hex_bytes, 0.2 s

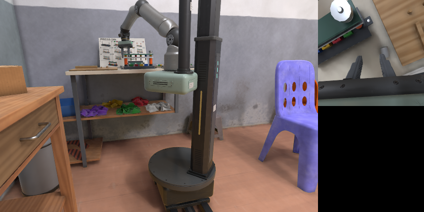R -275 -22 1509, 0 98 -21, -99 4 16, 38. Base. Camera 876, 0 26 97, 100 1 0

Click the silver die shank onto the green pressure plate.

7B09669068258636A8A73800800800
